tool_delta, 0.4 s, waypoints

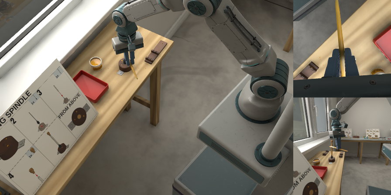R -77 1121 931, 4 99 -13, -94 -1 -34, 9. Base. Camera 1276, -1 83 56, 100 1 0

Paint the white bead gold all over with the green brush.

R501498495500500500491 B500500500
